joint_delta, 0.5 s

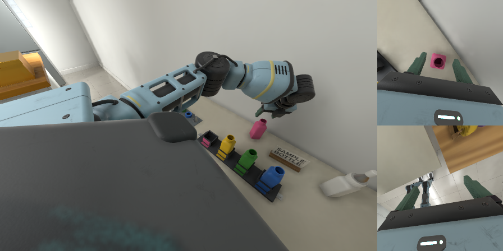R joints 123 80 -86 129 -80 100 -130, 352 -363 251, 0 -1 -100, 0 -100 1, 110. L joints 116 21 -107 58 76 -79 -89, 689 261 153, 26 33 -91, 78 -63 -1, 66. Torso joints 447. Base. Head 58 47. Camera 132 68 560, 36 59 -73, 85 -52 0

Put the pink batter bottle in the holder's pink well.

R500499500499500500500500 L479495499489490516502500 B500500500
